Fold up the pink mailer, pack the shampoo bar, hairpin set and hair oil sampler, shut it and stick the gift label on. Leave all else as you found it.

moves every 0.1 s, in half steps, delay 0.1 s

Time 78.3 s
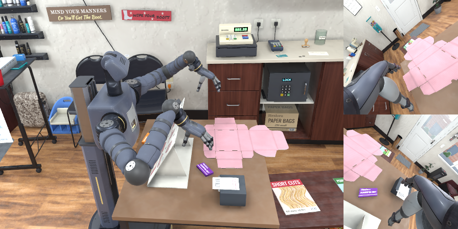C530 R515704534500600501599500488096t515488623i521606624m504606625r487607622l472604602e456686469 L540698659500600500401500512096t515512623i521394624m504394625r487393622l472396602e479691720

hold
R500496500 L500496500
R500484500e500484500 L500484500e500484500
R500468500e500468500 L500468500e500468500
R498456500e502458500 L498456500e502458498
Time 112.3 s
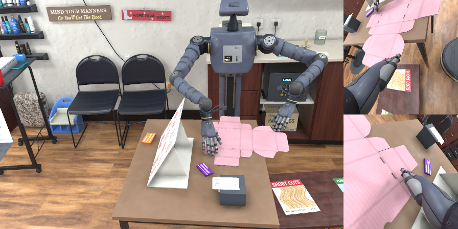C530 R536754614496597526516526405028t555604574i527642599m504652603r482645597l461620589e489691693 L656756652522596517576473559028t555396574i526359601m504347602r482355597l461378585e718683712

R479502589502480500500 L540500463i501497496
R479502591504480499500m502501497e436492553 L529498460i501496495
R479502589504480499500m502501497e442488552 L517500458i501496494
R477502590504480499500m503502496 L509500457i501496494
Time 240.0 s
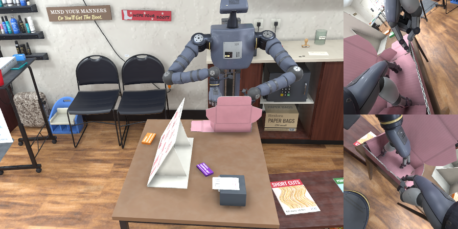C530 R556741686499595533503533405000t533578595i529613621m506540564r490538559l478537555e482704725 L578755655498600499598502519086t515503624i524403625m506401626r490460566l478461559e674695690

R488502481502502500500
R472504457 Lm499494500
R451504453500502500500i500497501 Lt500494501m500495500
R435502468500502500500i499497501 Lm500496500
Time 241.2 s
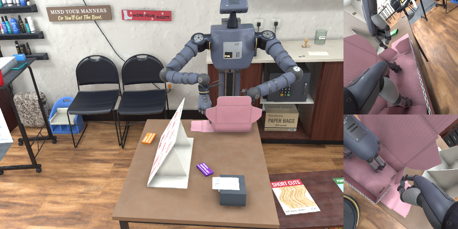C530 R541741665499594533501533406000t533578595i529610621m506540564r490538559l478537555e481699722 L578755655499600499598501519086t515503624i524403625m506401625r490460566l478461559e673695690

R545502484 Lt499494501m500500501
R540504474
R531504469 Lm500501502
R523502468
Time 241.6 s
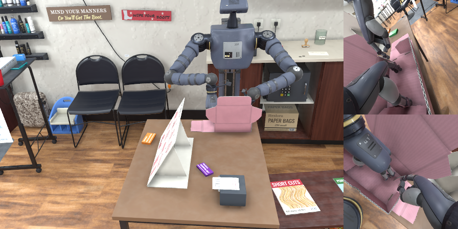C530 R551741661499594533501533406000t533578595i529610622m506540564r490538559l478537555e488701716 L578755655499600499598501519086t515504624i524403625m506401625r490460566l478461559e673695690

R513502469 Lm500501502
R507502471 Lt499493501m500502501
R504502480 Lm500502501
Ri500501499
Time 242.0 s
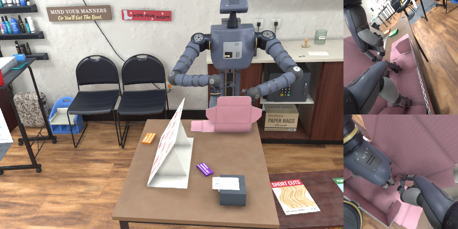C530 R554741656499594533501533406000t533578595i529609622m506540564r490538559l478537555e492700713 L578755655499600499598502519086t515504624i524403625m506401625r490460566l478461559e673695690

R499504494 Lm500503501
hold
Lm500503502
R487504513 Lm500504502
R470502541
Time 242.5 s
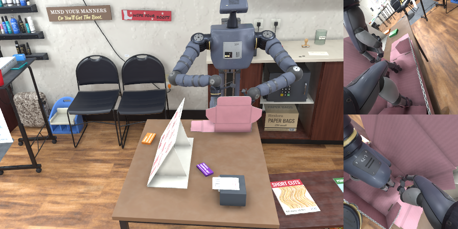C530 R554741656499595533501533405000t533578595i529608622m506540564r490538559l478537555e491700714 L578755655499600499598501519086t515504624i524403625m506401625r490460566l478461559e673695690

R451502549i500502499 Lt499492501
R437502536 Lm500505501
R428498521496494498500i500500501e439480552
R419492516488484499500e428470565
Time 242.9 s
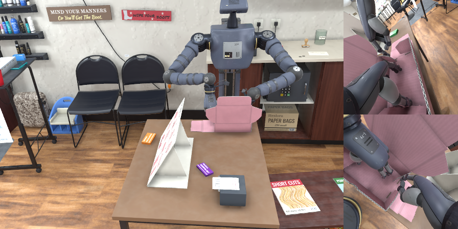C530 R543741665499595532502532405000t533578595i529611620m506540564r490538559l478537555e478699725 L578755655499600499598502519086t515504624i524403625m506402625r490460566l478461559e673695690

R427492509484478498500i500499501
R445496497481474496500 Lm500505501
R462500486481470496500
R472504481481470496500
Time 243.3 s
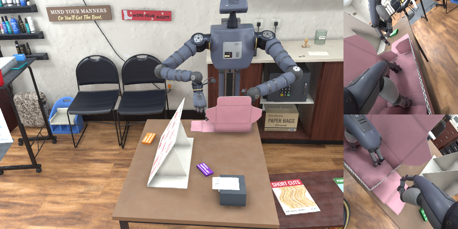C530 R528739666497598519519519404000t533578595i529610622m506540564r490538559l478537555e467694738 L578755655499600499598501519086t515503624i524403625m506402625r490460566l478461559e673695690

R476504482483474496500
R479504486485478495500 Lm500506501
R485504489492486497500
Lm500506502
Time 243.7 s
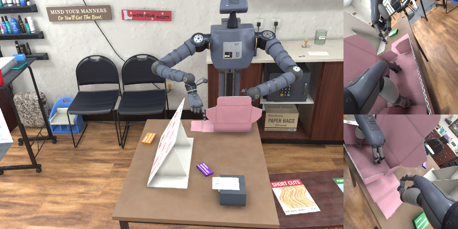C530 R523740663498600506537506408000t533578595i529610622m506540564r490538559l478537555e464692743 L578755655499600499598501519086t515504624i524403625m506402625r490460566l478461559e673695690

R500502496500500500500 Lt500492501
hold
R500502496
Lt500492501
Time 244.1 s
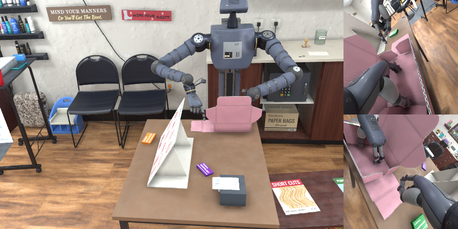C530 R523740662498600505538506408000t533578595i529610622m506540564r490538559l478537555e463692744 L578755655499600499598502519086t515503624i524403625m506402625r490460566l478461559e673695690

Lm501507501
R501504494
hold
Lm500507501
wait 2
Lt499491501
Rt499492509i497500500m500500501 Lm500508501
Rt496467526i493498501m500501503r500500502
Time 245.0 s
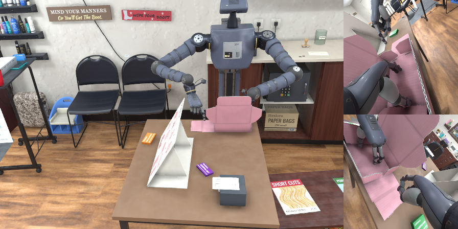C530 R523740662498600505538506408000t533578595i529610622m506540564r490538559l478537555e464692743 L578755655499600499598502519086t515504624i524403625m506402625r490460566l478461559e673695690

Rt490438531i490497502m500502507r500501504l501501501
Rt487425520i490496502m501501507r500502506
Rt486442504i493497501m501501505l501501504
Rt491466496m500502504r500501503
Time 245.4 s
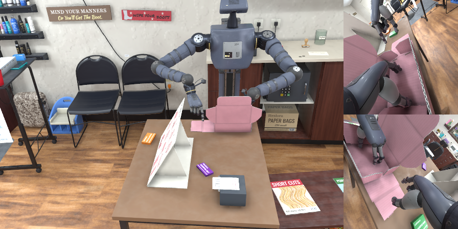C530 R523740662498600505538506408049t522510628i517607623m506541571r490539563l479538556e464692743 L578755655499600499598502519086t515504624i524403625m506402625r490460566l478461559e673695690

Rl500501503
Rr500501501
R498504496500498500500t499506501i500495502 Lm500509501
R495506494498488498500t500515501i500488501
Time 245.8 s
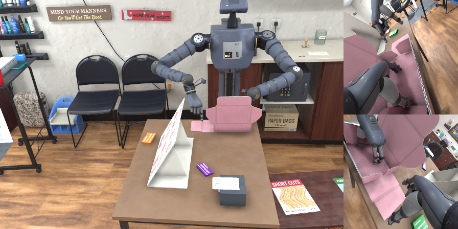C530 R523740662498600505538506408070t516489623i515604624m506543574r490540566l478539559e464692743 L578755655499600499598502519086t515504624i524403625m506402625r490460566l478461559e673695690

R493508495498476496500t500515499i500488501 Lt499490501
R493510495497472494500t500511495i500489496
R493510495497472494500t500509489i500489488
R493510495498472496500t500511484i500488482
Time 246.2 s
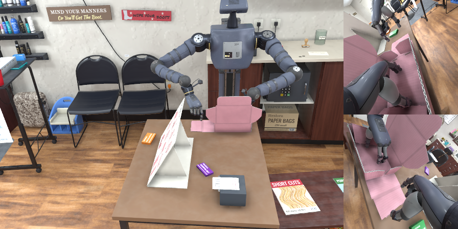C530 R522741661500600503554503416044t516506621i515588623m506543574r490541566l478539559e463691745 L578755655499600499598501519085t515503624i524403625m506403625r490460566l478461559e673695690

R493510495498472496500t501510487i501490486
R493510495498472496500t499504497i500498499
R493510495498472496500t500510497i501492499m500500498r500500498l501501498
R491510495498472496500t500503498i500497498m501500500r500500501l501500500 Lt500492501
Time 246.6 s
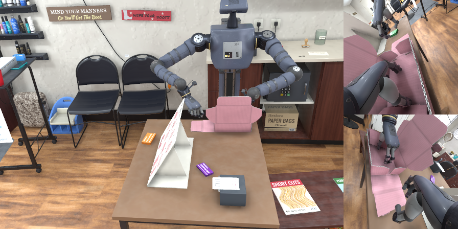C530 R520743661503600501571499429029t516517609i516578611m506543574r490541566l478539559e463691745 L578755655499600499598501519084t515502624i524403625m506403625r490460566l478461559e673695690

R492512497497472494500t500506498i501494496m500500499r500500499l500500499
R494512497497472494500t501498499i500502499m500500501r500500501l500500501
R493512495498472496500l500500501 Lm500509501
R493512495498472496500
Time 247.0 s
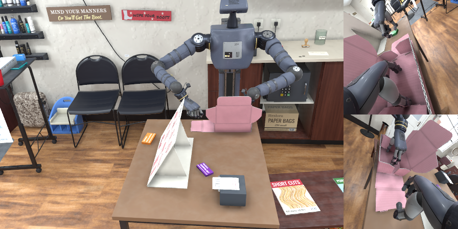C530 R519745661507600500584494446022t516521607i517573607m506543574r490540565l479539559e464693743 L578755655499600499598501519084t515502624i524403625m506403625r490460566l478461559e673695690

R493512495498472496500
R493514495498474496500 Lt500493500
R493516495498474496500
R491518495498472496500 Lt500493501
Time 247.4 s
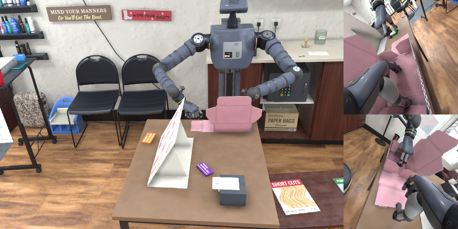C530 R518747660510600499593490465024t517520606i516574607m506543574r490541566l479539560e467696740 L578755655499600499598501519085t515503624i524403625m506403625r490460566l478461559e673695690

R491520495498472496500t499500500
R493526495498472496500
R495534494498474496500
R496544496498484498500 Lt500494501
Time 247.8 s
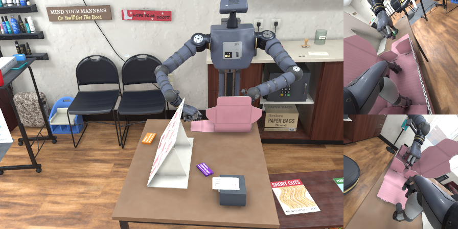C530 R516752660514599499598486486024t516520606i516574607m506543574r490541566l479539560e471699735 L578755655499600499598501519084t515502624i524403625m506403625r490460566l478461559e673695690

R502544498e511510491
R514530497
R520512494
R516506496 Lt500495501
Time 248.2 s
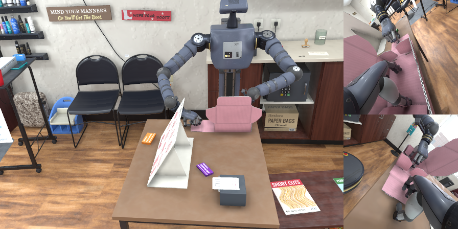C530 R517759659514599499599486490024t516520606i516574607m506543574r490541566l479539560e473701734 L578755655499600499598501519084t515502624i524403625m506403625r490460566l478461559e673695690

R508504497
R502496498501500492500
R502486498501500486500 Lm501508501
R504476498498500484500t501499500
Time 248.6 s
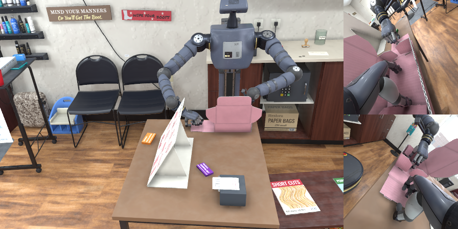C530 R519758659518598499598482490024t516519606i516574607m506543574r490540566l479539560e473702734 L577755655499600499598501519084t515503625i524403625m506404625r490460566l478461559e673695690

R510468497499500486500t501500500
R518462496498500484500
R523458494498500482500 Lt500495500
R540456494500500478500
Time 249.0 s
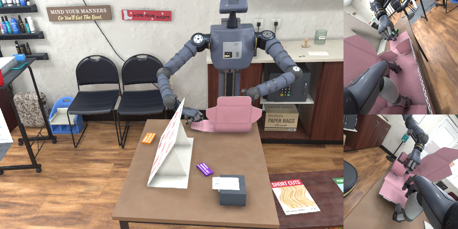C530 R521750659529596497595471491026t517518607i516574607m506543574r490541566l479539560e473701735 L577755654499600499598501519084t515503625i524403625m506404625r490460566l478461559e673695690

R544454494500500478500 Lm500506502
R520462496t500502499
R492474497500500498500t500502499 Lt500495501m500502502
R486488497500500502500 Lm500501502
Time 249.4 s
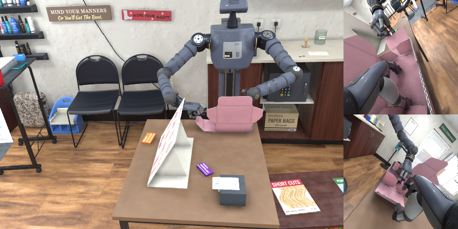C530 R526741659540592496591460491025t517519607i516574607m506543574r490541566l479539560e472701735 L578755654499600499598502519082t515502624i524403625m506407625r490460566l478461559e673695690

Lt500496501
Rt499500500 Lm501500502
R500502496 Lm501499501
R496506496t499496501i500504500 Lt500497500m500498501
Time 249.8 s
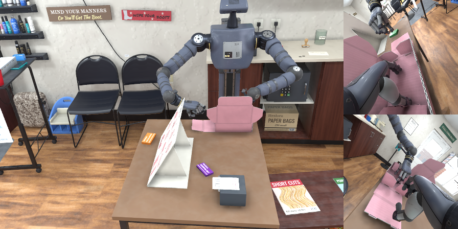C530 R525740659539592496592461491024t517520606i516574607m506543574r490541566l479539560e472701735 L578755654498600499598502519082t515502625i524403625m507407626r490460566l478461559e673695690

R478528500500500498500i499504500 Lm500498501
R464552502499500494500e502510504 Lt500498500m500497501
R466564501501500492500 Lt500499501m500497501
R482562500501500492500 Lm500496501
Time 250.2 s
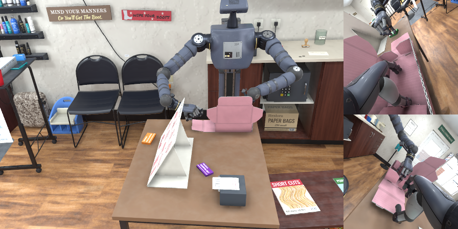C530 R519749659542591496590458491030t516516607i516578607m506543574r490541566l479539560e473703736 L578755655499600499598502519082t515502624i524403625m506407625r490460566l478461559e673695690

R518540496499500492500 Lm500495501
R544512494499500494500 Lt500499500m500494501
R537482492499500494500 Lm500493501
R533460493 Lt501498500m501491501
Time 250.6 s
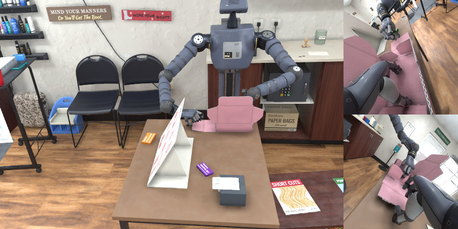C530 R523751659547588495588453491033t517513608i516578607m506543574r490541566l479539560e476706736 L578755654499600498598501519083t514504624i524403625m506409625r490460566l478461559e674695690

R537444492 Lm501489501
R545436491t499503499 L506526503m501489501
R557436490e493480489 Lm501488501
R561438490500500502500e496480484 L502526504t501497501m501488501
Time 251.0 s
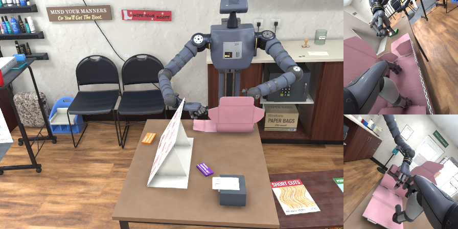C530 R533738658547588496588453492029t516516607i516578607m506543574r490541566l479539560e474703735 L579755654499600499598501519083t515503624i524403625m506406625r490460566l478461559e674695690

R571444491500500504500t500499500e506488479
R583456490500500504500e515494470 Lm501488501
R589474487500500504500e523500466
R593490487e531504463 Lt502498500m501489500
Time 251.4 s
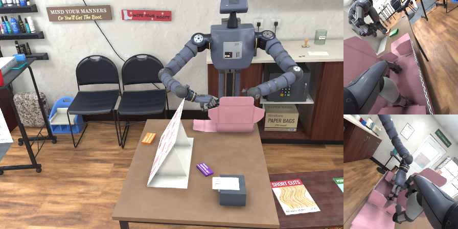C530 R551728657544590496589456492030t516516607i516578607m506543574r490541566l479539560e477701728 L579755654499600499598501519085t514503625i524403625m506403625r490460566l478461559e674695690

R591506487500500502500
R579516488500500504500
R548514493
Lm500494501
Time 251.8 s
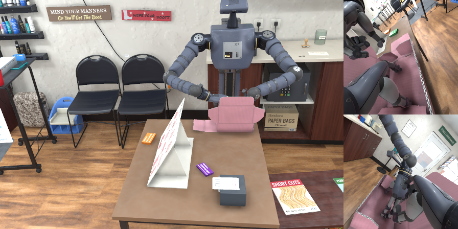C530 R567730655542591496590458492030t516516607i516578607m506543574r490541566l479539560e484703722 L578755654499600499598501519087t515504624i524403625m507399625r490460566l478461559e673695690

hold
Lm500496501
R498502496 Lt502497501m500497501
hold
R470496499 Lt503496501m500498501
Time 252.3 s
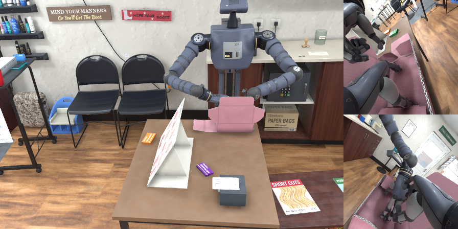C530 R567730655542591496590458492030t516516607i516578607m506543574r490541566l479539560e484703722 L578755654499600499598501519088t514504624i524403625m507400625r490460566l478461559e674695690

R424484503502500496500 Lm500498501
R396490506 Lm500499501
R390506507500500496500 Lm500500501
R400524506500500496500e467492537 Lm500500501
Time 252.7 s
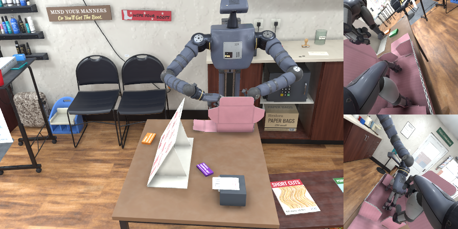C530 R551728657544590496589456491030t516516607i516578607m506543574r490541566l479539560e476702730 L578755654499600499598501519088t515504624i524403625m507400625r490460566l478461559e674695690

R416538504 Lm500501501
R420544504502500502500 Lt503495500
R416540504502500504500 Lm500502501
R426514505501500506500 Lt503494501
